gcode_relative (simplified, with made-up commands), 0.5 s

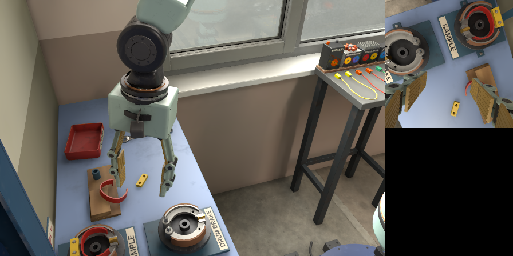R 760 -217 125, 12 0 -99, 87 -49 11, 92. Camera 805 324 694, -23 -75 -62, -95 30 -1

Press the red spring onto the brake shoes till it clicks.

G91 G1 X48.2 Y-74.2 Z-19.3 A3.8 B-4.1 C-18.4 S92.3
